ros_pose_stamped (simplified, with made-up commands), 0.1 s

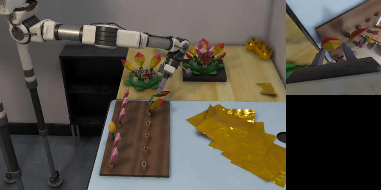R 793 52 70, -36 -51 -78, 12 -85 51, 56. Base. Camera 999 -1337 942, -17 83 -54, 98 18 -3
pose: {position: {x: 0.7934, y: 0.0521, z: 0.0703}, orientation: {x: 0.944, y: 0.009, z: -0.192, w: 0.270}}
gripper: {position: 0.0559}
base: {forward: 0.0000, left: 0.0000, turn_left: 0.000}

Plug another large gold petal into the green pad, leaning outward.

pose: {position: {x: 0.7906, y: 0.0499, z: 0.0673}, orientation: {x: 0.944, y: 0.009, z: -0.192, w: 0.270}}
base: {forward: -0.0002, left: 0.0001, turn_left: 0.000}
